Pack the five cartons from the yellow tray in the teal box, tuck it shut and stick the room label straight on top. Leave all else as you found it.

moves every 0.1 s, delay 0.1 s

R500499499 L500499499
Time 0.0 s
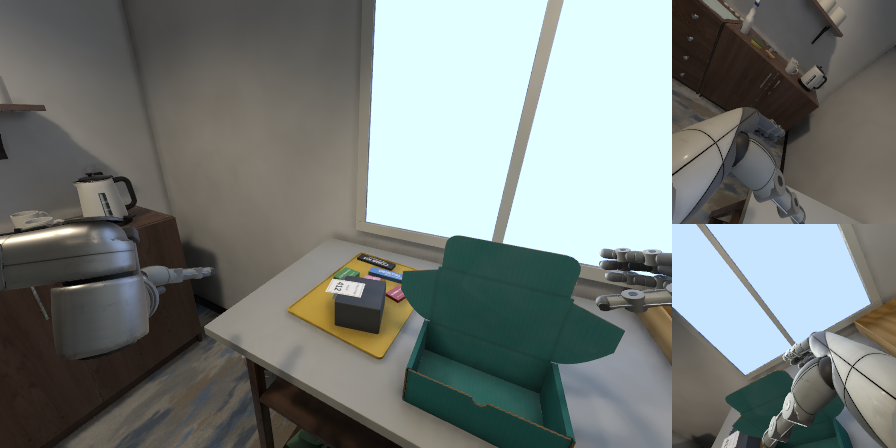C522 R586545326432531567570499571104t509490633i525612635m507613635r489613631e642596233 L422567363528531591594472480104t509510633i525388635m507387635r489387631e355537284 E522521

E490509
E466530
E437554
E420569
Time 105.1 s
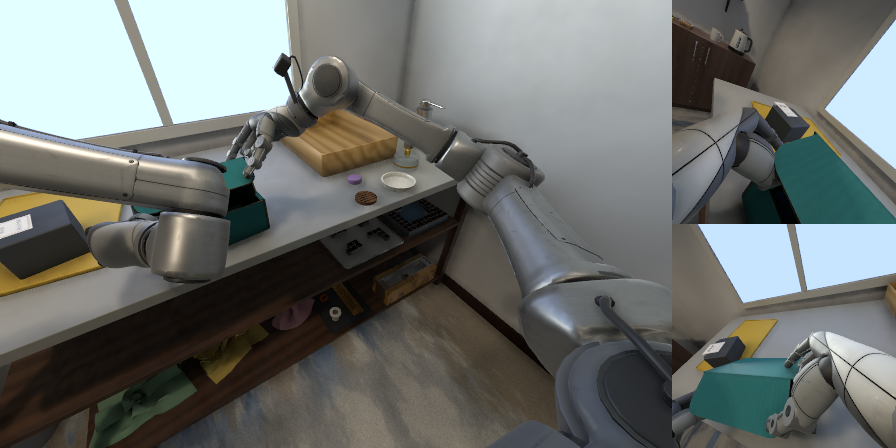C539 R449557372445563445440516578052t511505634i516599635m507547580r489543571e568556355 L411571344465542584592500538006t516465634i517433635m507452572r489455565e388509287 E478538

Rt500501501 Lt498510499i499496500m500499504r501501505
Lt499506499m500500502r501501504
Rt500499500 L501499498m500500502
L504498491499502500500t500501500m500500502r500501502e503492498
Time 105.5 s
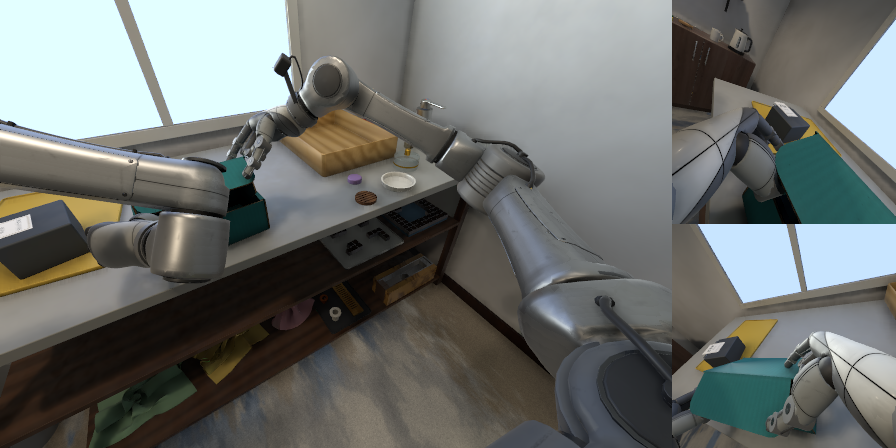C539 R449557372445563445440516578052t511505634i516599635m507547580r489543571e568556355 L411571344466542584592500538018t514475633i516429635m507453577r489456570e388509287 E478538

L506497484499506500500t500499501m500500502e506482494
R500499498500500500500 L505495479498509499500t501496501m500500502e502477487
Rt500499500 L501495478497511499500t501495501e492480481
L491495481496514499500m500500502
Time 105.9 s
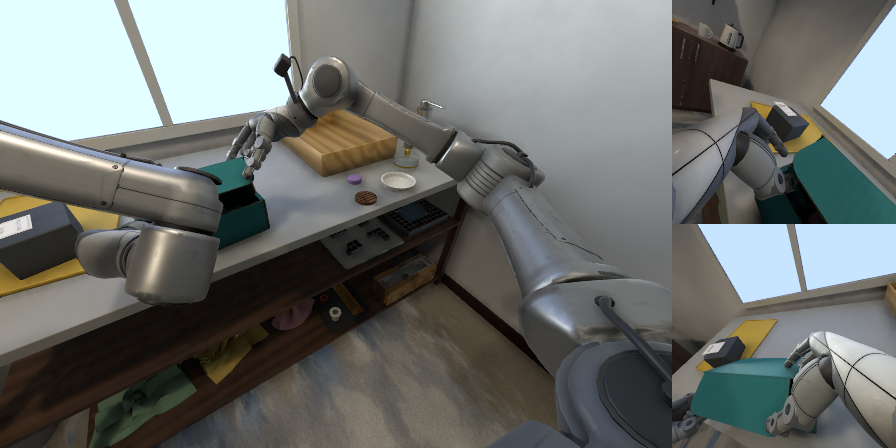C539 R449557372445563445440516578053t511504634i516599635m507547580r489543571e568556355 L413570337476544586596500526015t515472634i516429636m507453579r489457571e388500282 E478538

L483495485495517500500
L480495486495518500500t500499500
L480495486494517499500t500499500
Ri500499500 L480495487494517499500
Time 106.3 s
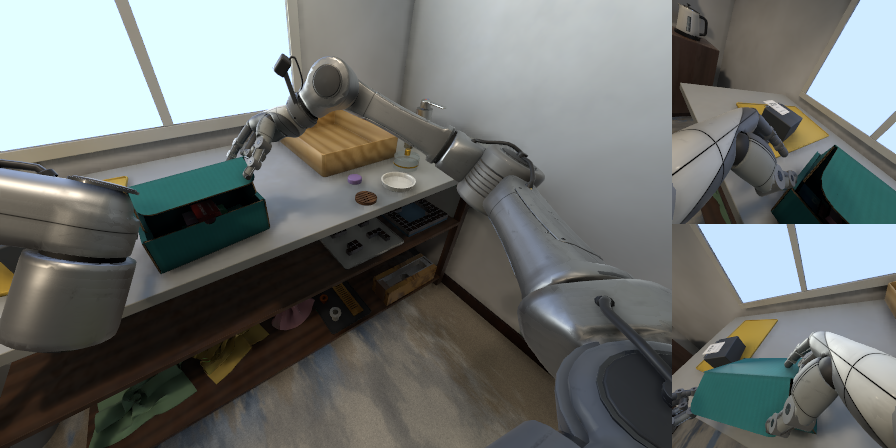C539 R449557372445563445440516578053t511503634i516599635m507547580r489543571e568556355 L407568331499551586600501501013t515470634i516429635m507453580r489457571e373495261 E478538

Rt500504500i500494500m500500498r500500498 L479495491494518499500
R500499499t500506500i500492501m500500496r500500497 L477494502492516497500
Rt500506500r500500497 L475492514489514494500
Rt500504500i500496500m500500497r500500497 L474492524487512493500e489504463
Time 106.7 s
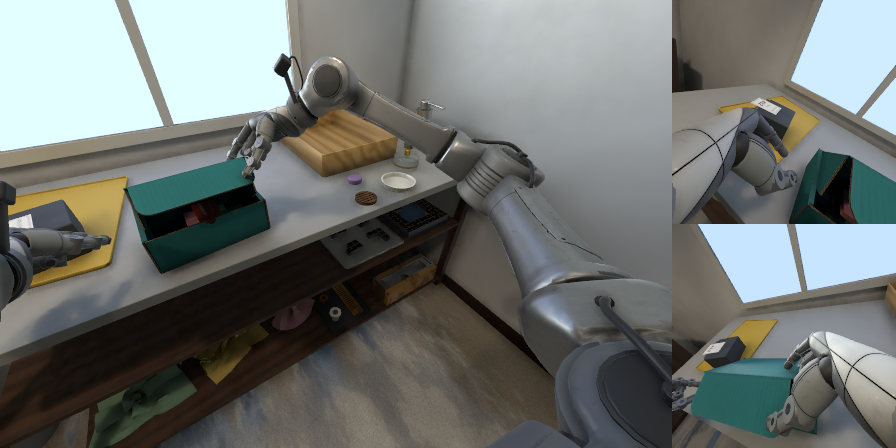C538 R449557373445563445440516579048t511506634i516595636m507547577r489543569e568556355 L400567331518559579598497480012t515469634i516429635m507453580r489457571e362497240 E478538

Rt500501500i500498500m500500497r500500497 L473491530487511492500e496502481
Ri500499500r500501498 L473491533487510491500
Rt500499500i499500500m499500500r500501500 L474490535487510491500
Rm500500502 L477492537487511491500
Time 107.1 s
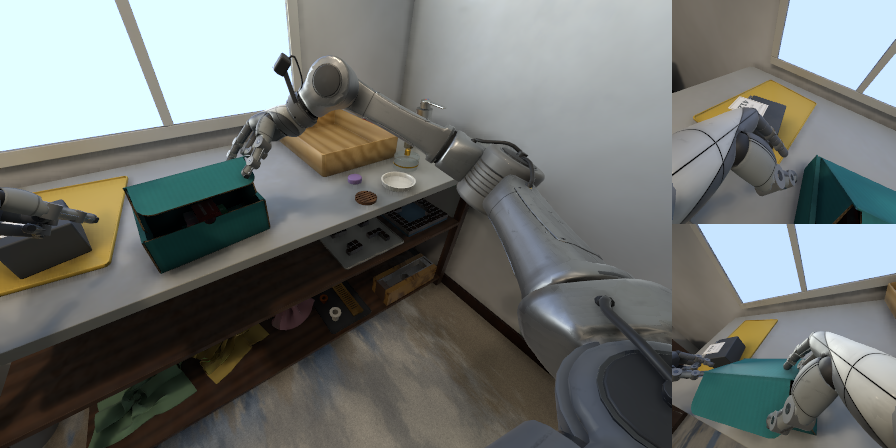C538 R449556373445563445440516579047t511507634i517594636m507547574r489544566e568556355 L389565343537570561592480467012t515469634i516429635m507453580r489457571e359498229 E478538

Rt500498500i500501500r500500502 L482494539489512492500
Rm500500502 L493498542491513492500
Rm500500502r500499502 L506502544493515492500
L519506544496516493500
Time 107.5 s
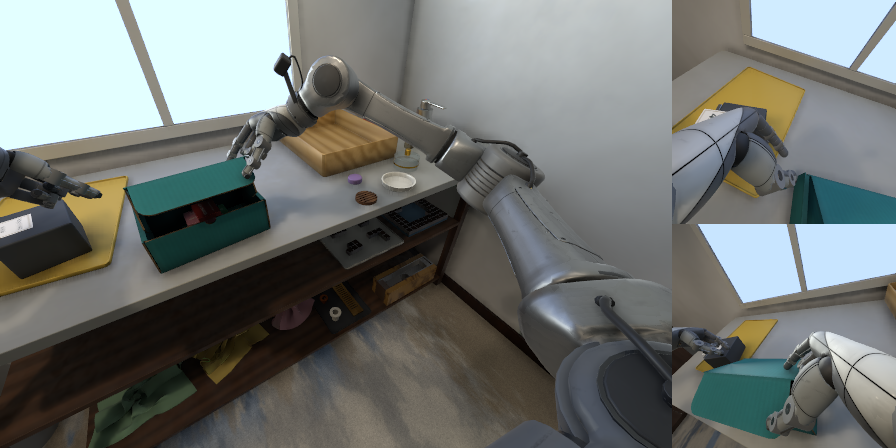C539 R449557372445564446440516579049t511506634i517595636m507547577r489544568e568556355 L384563359555573541582463455012t515469634i516429635m507453580r489457571e358503240 E478538

L528509544499516494500
Rm500500501r500500501 L534511543501516494500e512528551
L536512542501516494500
Rt500499500 L537513540501515495500
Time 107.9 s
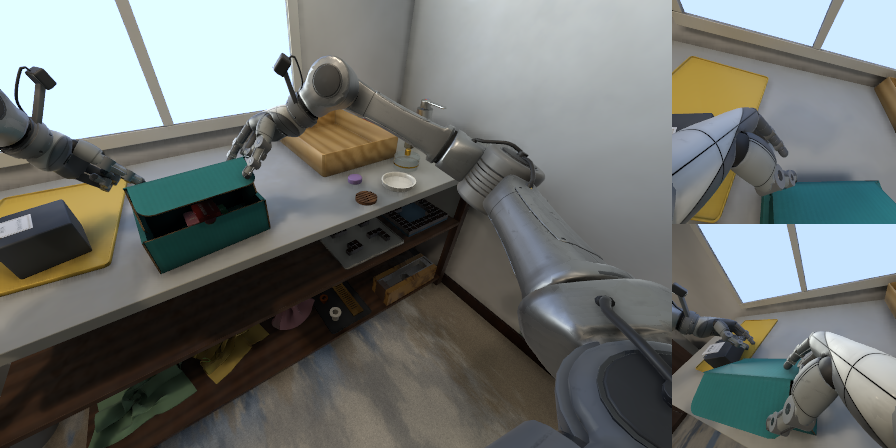C539 R449557372445564445440516579049t511506634i517596636m507547578r489543570e568556355 L397568378570568522563456436012t515469634i516429635m507453580r489457571e363517264 E478538

L538515539501514495500
L538517535501510496500
Rm500500501r500500501 L537519529501506497500
L537520524
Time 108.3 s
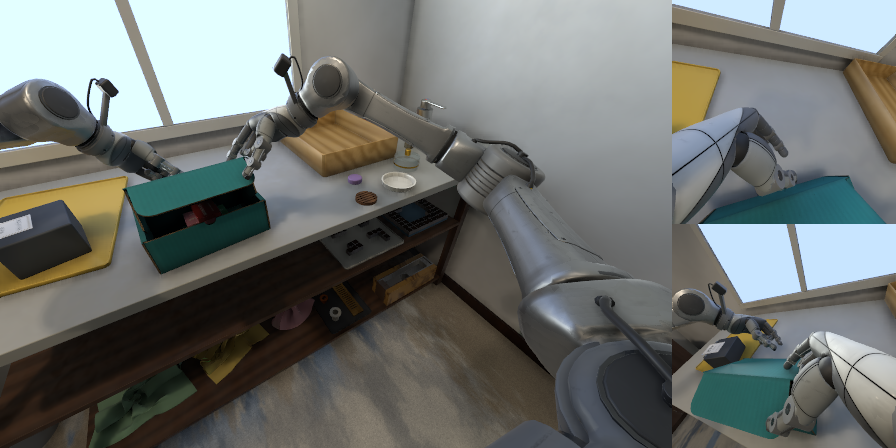C539 R449557372445563445440516579050t511505634i517596636m507547578r489543570e568556354 L410573391575565511551454427012t515469634i516429635m507453580r489457571e370526278 E478538

L535521519
L528516510
L519509501
L510503497
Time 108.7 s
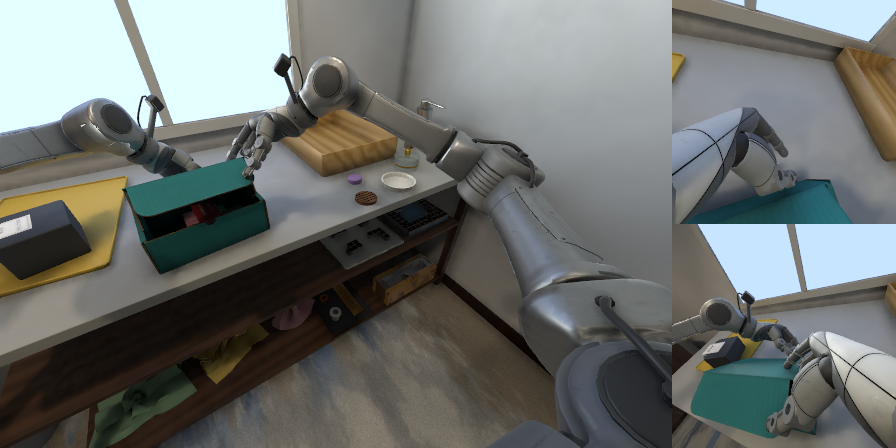C539 R449557372445563445440516578050t511505634i517596636m507547579r489543571e568556354 L423581398576564510549453427012t515469634i516429635m507453580r489457571e378532288 E478538

hold
hold
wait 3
L499499498
hold
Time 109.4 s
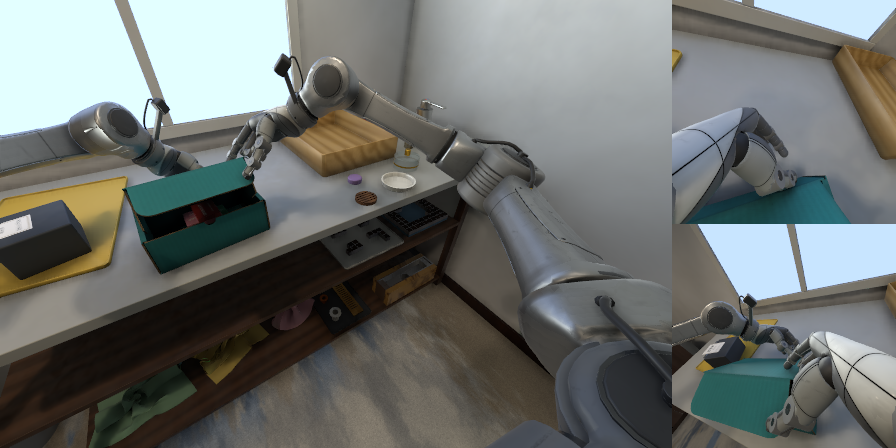C539 R449557372445563445440516578050t511505634i517596636m507547579r489543571e568556355 L424582398576564511549453427012t515469634i516429635m507453580r489457571e378532288 E478538

hold
hold
R501501499503501502500t500504500i500496500
R501503499507501505500t500507500i500493500m500500498r500500498
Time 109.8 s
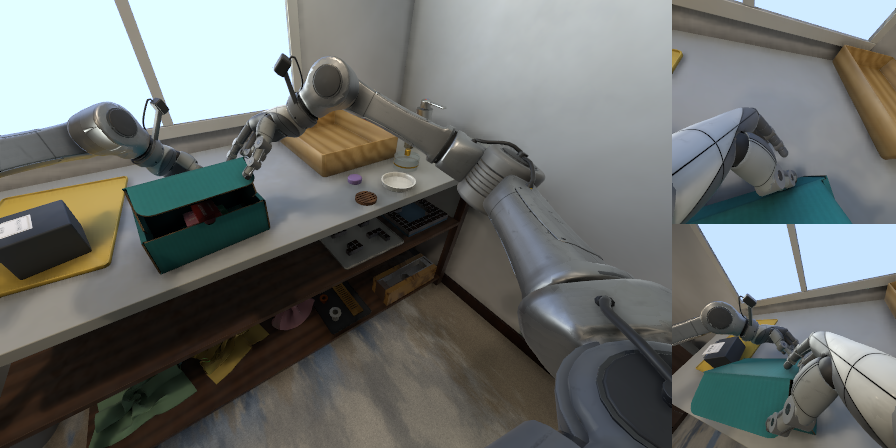C539 R449557372444564447440514579050t511505634i517595636m507547579r489543571e569556354 L424582398576564511549453427012t515469634i516429635m507453580r489457571e378532288 E478538

R501504499509500507500t500507500m500500497r500500497
R501505499510500507500t500507500i500494500m500500496r500500497
R501506498510500507500t500506500i500493500m500500497r500501497
R501506498510500508500t500506500m500500498
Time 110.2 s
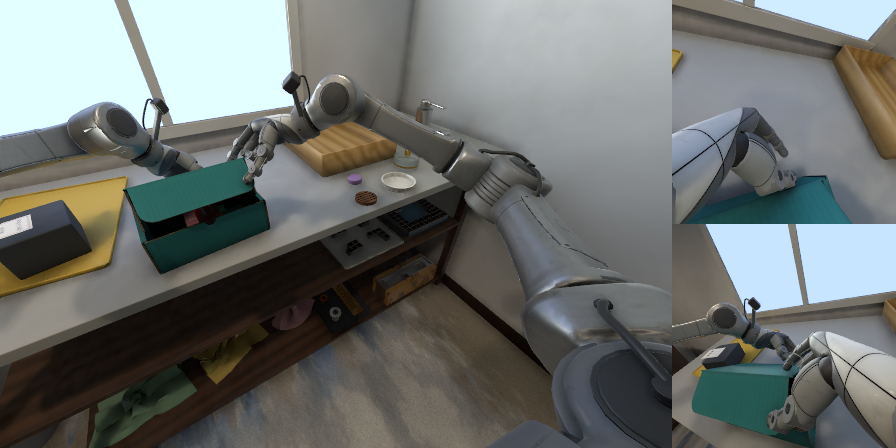C539 R449559372438565456440497580043t512510634i517591636m507547575r489544567e573561353 L424582398576564511549453427012t515469634i516429635m507453580r489457571e378532288 E478538

R501505499510500508500t500506500i500494500m500500498
R500505499510500508500t500506500i500494500r500500499
R500505499510500507500t499506499
R500505499509500507500t499506499i499495499
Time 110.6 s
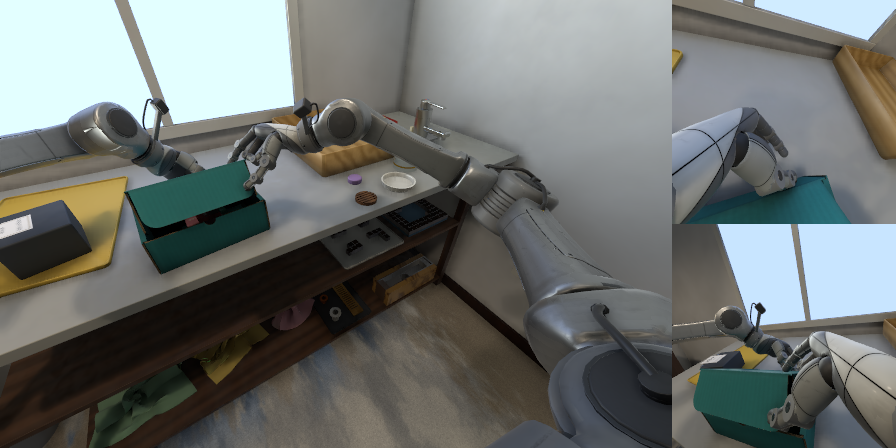C539 R449561373431563465441478578038t512513634i517588636m507547573r489544565e577567351 L424582398576564511549453427012t515469634i516429635m507453580r489457571e378532288 E478538

R500505500509500507500t499506499i499494499
R499505500509500507500t499506500i500493499
R499504500509500507500t499506500
R499503500509500507500t499507500i500493500
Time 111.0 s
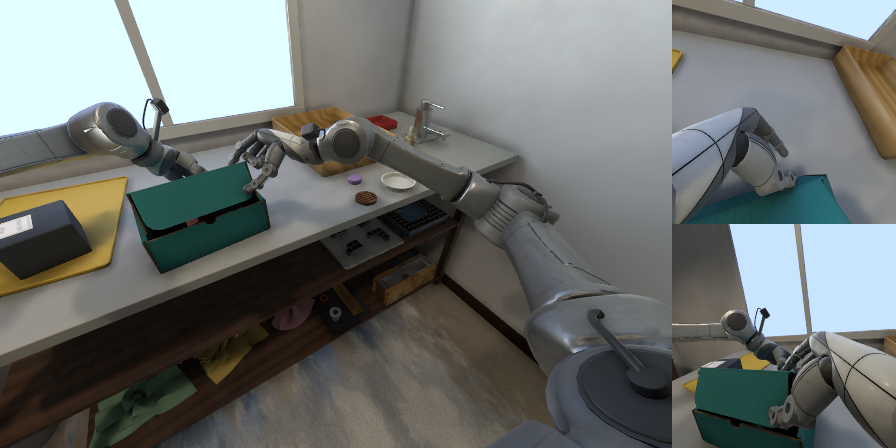C539 R449563373424560473444463574034t513516634i517585635m507547573r489544565e579574349 L424582398576564511549453427012t515469634i516429635m507453580r489457571e378532288 E478538

R499504500509500507500t499506499
R499503500509501507500t498506499i500494499
Rt498507499i500493499
R500501499502500502500t498507499
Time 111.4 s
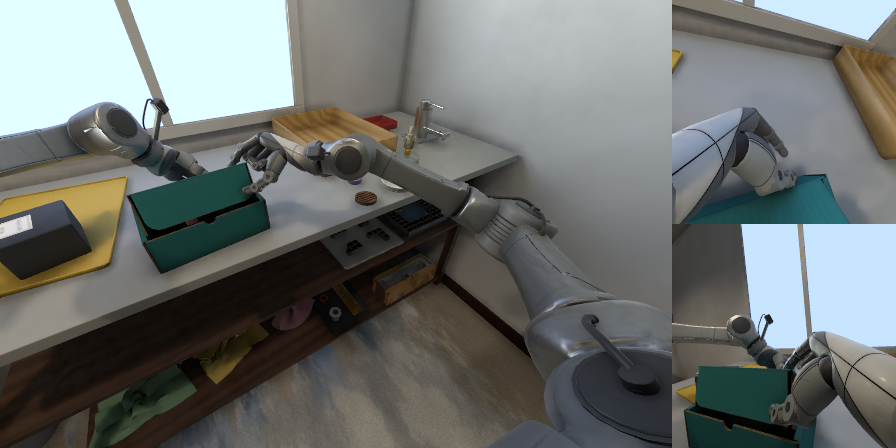C539 R448564374419556480448450569029t513519634i517582635m507547573r489544565e580579347 L424582398576564511549453427012t515469634i516429635m507453580r489457571e378532288 E478538

Rt498507499i500493499
Rt498508499i501491499m500501499r500501499
R499500499t498509499i501489499m500501498r500501498
R500503498503500502500t498511499i501488499m500501498
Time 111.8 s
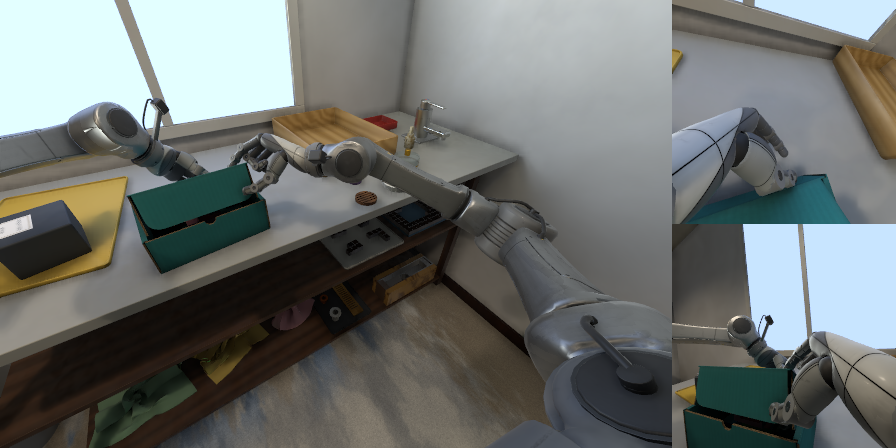C539 R448564374419555480448449569028t514520634i517581635m507548572r489545564e580580346 L424582398576564510549453427012t515469634i516429635m507453580r489457571e378532288 E478538

R501507497505499504500t498512498i501487498m500500498r500501498
R502509497506498504500t497512498i501487497m500500497r500501498
R502508497505499504500t496507499i500491498r500501498
R501505498t496504499i500494499
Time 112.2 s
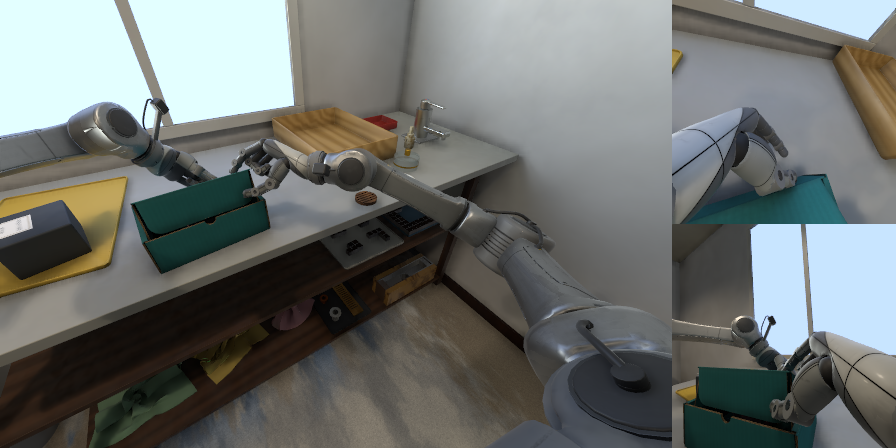C539 R449567373416552483450441564023t514523633i517578635m507548569r489546562e581587344 L424582398576564510549453427012t515469634i516429635m507453580r489457571e378532288 E478538

R500502498501500501500t497502500i500497500
R500500499t498501500i500498500m500500502r500499502
Rt498501500i500499500m500500504r500498503
Rt498500500m500499505r500498504
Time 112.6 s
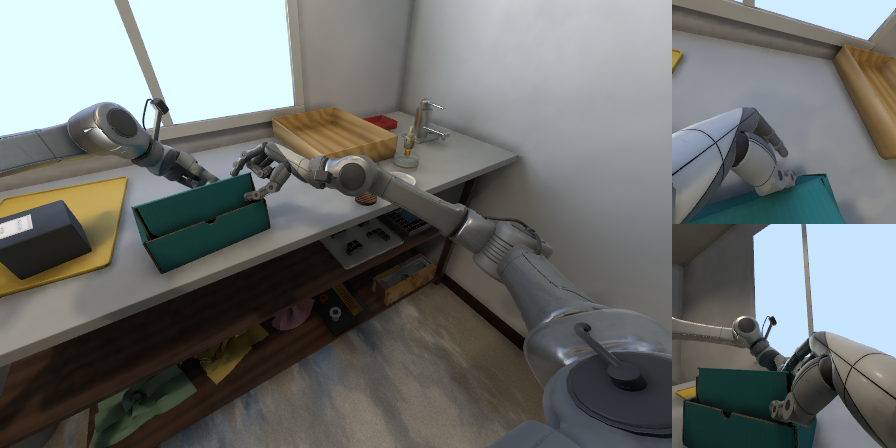C539 R449567373416551483451440563025t514522634i517579635m507548571r489545563e581588343 L424582398576564511549453427012t515469634i516429635m507453580r489457571e378532288 E478538

Rt499500500i499500500m500499504r500499504
Rt499500500m500500504
Rt499500500m500500503r500500503 Lt500501500
Rt499500500m500500503
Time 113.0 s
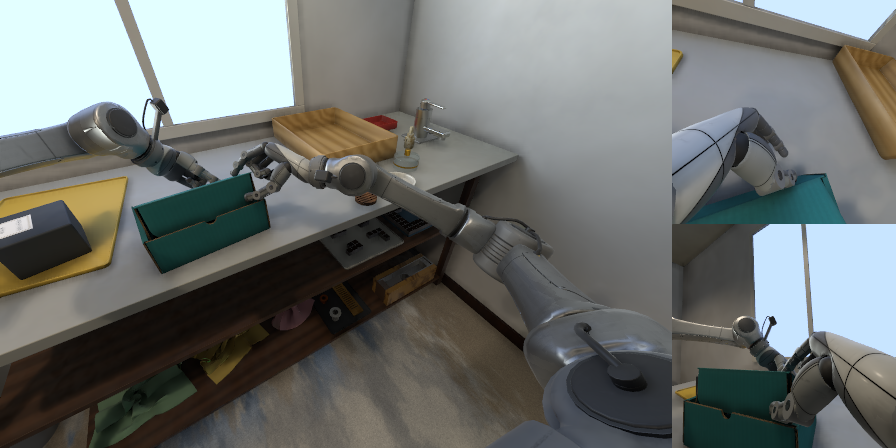C539 R449567373416551483451440564026t514521634i516580635m507547576r489544568e581588343 L424582398576564510549453427011t515469634i516429635m507453580r489457571e378532288 E478538

Rm500500501
R500499499497500497500i500499500m500500499r500500499
R500498499493500494500i500501500
R500496500489500491500t500500499e501474510 Lt500502500
R501496500487500489500t500500499i500501500e499470511 Le503499502
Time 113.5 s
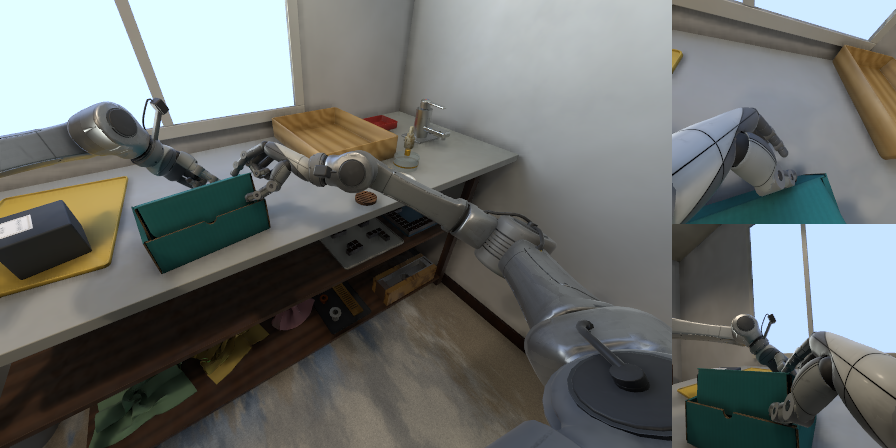C539 R449567373419555479448448567029t513519634i517581636m507547576r489544567e581582346 L424582398576564510549453427011t515469634i516429635m507453580r489457571e378532288 E478538

R502495500486500488500t500501500
R502496500485501488500 L499498498
R502498498485501489500 L491491499
R503502496487500489500 L481483499
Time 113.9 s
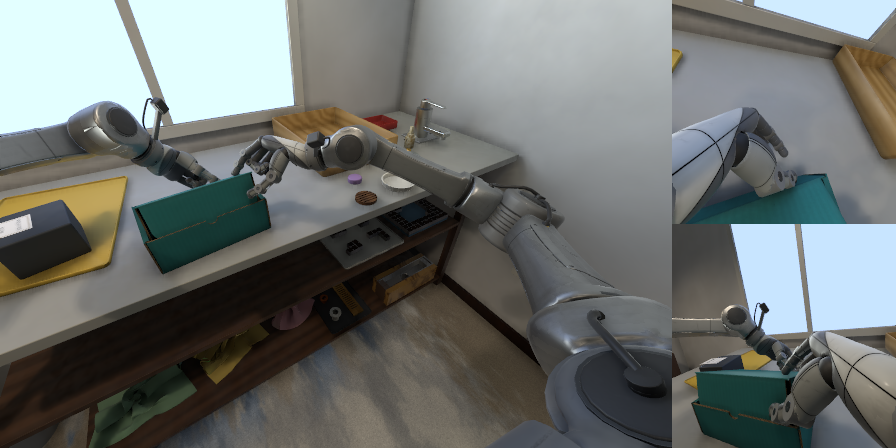C539 R450566373428561467441473576030t513519634i517583636m507547576r489544567e580570349 L424581398576564510549453427013t515470634i516429635m507453580r489457571e378531288 E478538

R503508495489500491500 L474474491t500499500
R503513495492500493500i499497500 L470469481
R503515495496500496500i499496499 L469468473502500501500
R502514495498500498500 L471469469504501502500
